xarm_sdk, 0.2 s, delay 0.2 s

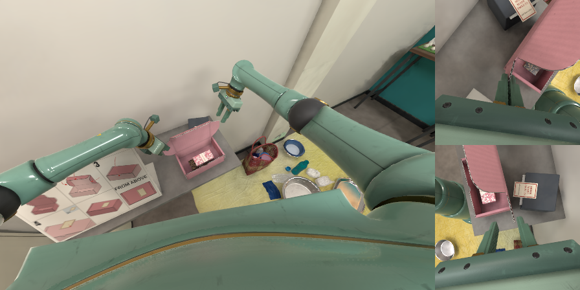R 547 -99 1028, -12 39 -91, 95 31 1, 36. L 449 167 982, 27 -29 -92, -73 -68 0, 2. Base. Head -10 58. Camera 81 7 1531, 53 -10 -84, -17 -98 1
right.set_servo_cartesian([546.9, -98.8, 1027.7, 179.4, -24.0, 108.1])
right.set_gripper_position(279)
left.set_servo_cartesian([448.9, 166.7, 981.9, 180.0, -23.4, -47.1])
left.set_gripper_position(16)
base.move(0.0, 0.0, 0.0)
head.move(-10.0, 57.9)

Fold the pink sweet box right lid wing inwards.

right.set_servo_cartesian([550.7, -90.2, 1017.6, 179.3, -23.8, 109.2])
left.set_servo_cartesian([448.7, 166.1, 982.2, 179.6, -24.1, -46.8])
left.set_gripper_position(0)
base.move(0.0, -0.1, 0.0)
head.move(-9.9, 57.9)
